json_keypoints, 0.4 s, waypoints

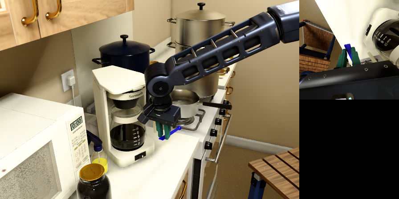R 322 664 157, 15 -16 -98, 77 63 2, 15. Camera -391 991 672, 84 -32 -44, -37 -93 -1
{"arm": {"points": [303.8, 682.5, 274.1, 308.8, 652.8, 156.7, 335.7, 674.9, 157.4]}}

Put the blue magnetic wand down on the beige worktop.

{"arm": {"points": [327.0, 633.0, 177.1, 356.4, 583.7, 71.2, 371.6, 597.0, 71.2]}}
